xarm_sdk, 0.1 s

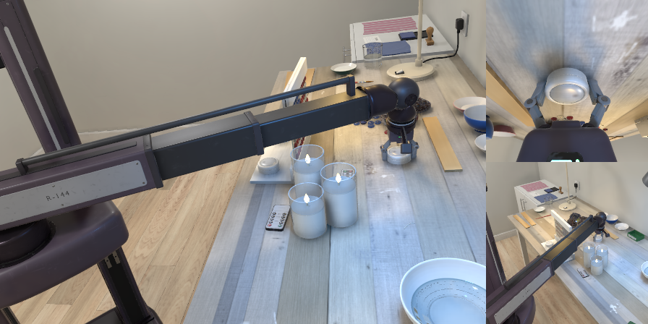R 333 897 8, -13 11 -99, -64 -77 0, 60. Camera 968 100 600, -77 41 -48, 54 82 -17
arm.set_servo_cartesian([332.7, 896.6, 8.2, 179.9, 9.7, -40.0])
arm.set_gripper_position(723)

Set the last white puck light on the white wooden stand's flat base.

arm.set_servo_cartesian([332.5, 896.7, 8.1, 179.7, 9.7, -40.1])
arm.set_gripper_position(608)
